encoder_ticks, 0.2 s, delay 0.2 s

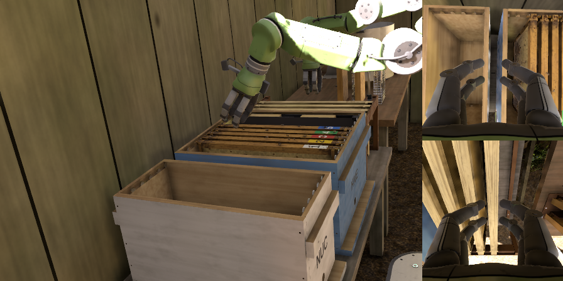R joints 28 27 38 20 32 -103 94, 562 -447 817, -1 1 -100, 1 -100 -1, 24, tips 18 -20 147, 18 20 147, -18 20 146, -18 -20 147. L joints 14 -23 70 64 37 -98 106, 576 290 936, 50 0 -87, 0 -100 0, 30, tips 18 23 147, 18 -23 146, -18 -23 147, -18 23 146. Torso joints 738. Base. Camera 73 1298 1276, 47 -82 -33, -88 -46 -13
2361,2356,2475,2275,2417,874,3122,24,18,-20,147,18,20,147,-18,20,146,-18,-20,147,2211,1784,2841,2780,2471,935,3258,30,18,23,147,18,-23,146,-18,-23,147,-18,23,146,738,0,0,2048

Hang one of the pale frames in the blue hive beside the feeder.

2360,2360,2446,2292,2406,898,3112,24,18,-20,147,18,21,147,-18,21,146,-18,-20,146,2211,1778,2860,2766,2470,937,3257,30,18,23,147,18,-22,146,-18,-23,147,-18,22,146,735,0,0,2048
